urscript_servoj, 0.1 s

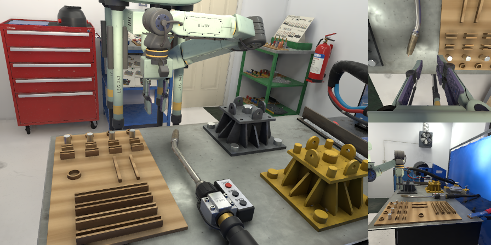R joints -57 110 65 136 59 92 -83, 504 -87 131, 0 1 -100, -1 -100 -1, 33. Torso joints 592. Base. Camera 1265 -314 432, -84 36 -40, 36 93 8
servoj([-1.0013, 1.9176, 1.1371, 2.3705, 1.0246, 1.6125, -1.4465])
rq_move(185)
set_torso([0.592])
set_base([0.000, 0.000, 0.0000])

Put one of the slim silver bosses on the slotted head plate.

servoj([-0.8422, 1.8927, 1.1972, 2.3830, 1.0874, 1.5772, -1.5955])
set_base([0.000, 0.000, 0.0002])
